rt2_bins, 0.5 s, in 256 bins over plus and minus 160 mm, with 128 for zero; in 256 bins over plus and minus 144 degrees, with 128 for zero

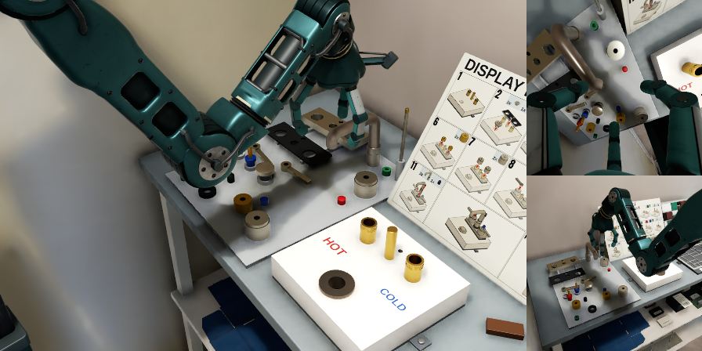R 530 -20 153, 0 1 -100, -93 -38 0, 87, tips 0 -52 152, 45 26 153, -45 26 152. Base. Camera -131 -602 693, 52 61 -59, 74 -67 -4

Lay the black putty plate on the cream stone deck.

0 168 195 110 128 128 128 104 128 128 128 128 128 128 128 128 128 128 128 128
